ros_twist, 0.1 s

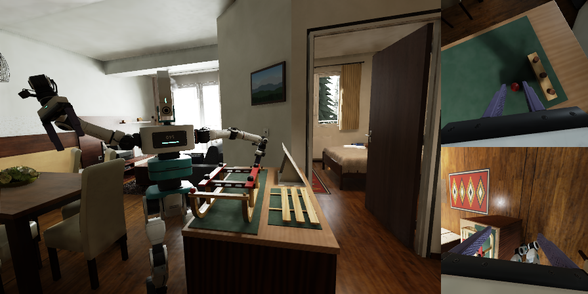R 407 -436 445, 26 32 -91, -60 -69 -42, 128. L -119 765 59, -25 -19 -95, -60 80 0, 44. Base. Camera 1387 -187 504, -92 38 -14, 39 92 -5

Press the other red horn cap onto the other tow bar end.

right_twist: {linear: {x: 0.000, y: 0.000, z: 0.000}, angular: {x: 0.00, y: 0.00, z: 0.00}}
right_gripper: {position: 0.128}
left_twist: {linear: {x: -0.003, y: 0.001, z: -0.103}, angular: {x: 0.00, y: 0.00, z: 0.00}}
left_gripper: {position: 0.044}
cmd_vel: {linear: {x: 0.000, y: 0.000}, angular: {z: 0.00}}
